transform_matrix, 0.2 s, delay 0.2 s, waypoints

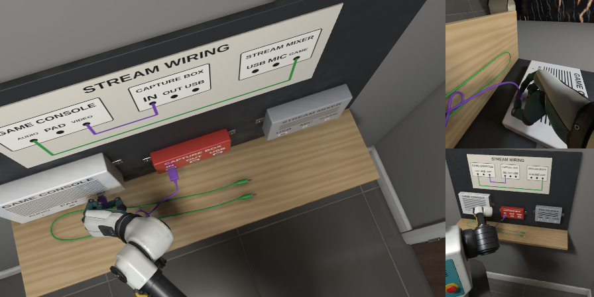R 733 -235 966, 68 -40 -62, 46 89 -6, 8, tips 19 31 106, 19 62 107, 6 46 62, -10 43 55, -22 42 51. Base. Camera 394 -281 2037, 19 -22 -96, -76 -65 0
matrix: -0.571 0.460 0.680 0.733 0.241 0.886 -0.397 -0.235 -0.785 -0.063 -0.616 0.966; gripper: 0.008; thumb: 0.019 0.031 0.106; index: 0.019 0.062 0.107; middle: 0.006 0.046 0.062; ring: -0.010 0.043 0.055; little: -0.022 0.042 0.051
base: 0.000 0.000 0.000

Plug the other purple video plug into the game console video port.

matrix: -0.523 0.468 0.712 0.740 0.250 0.883 -0.397 -0.243 -0.815 -0.030 -0.579 0.970; gripper: 0.000; thumb: 0.019 0.049 0.096; index: 0.022 0.042 0.095; middle: 0.006 0.045 0.062; ring: -0.011 0.043 0.056; little: -0.021 0.042 0.051
base: 0.000 -0.001 0.000
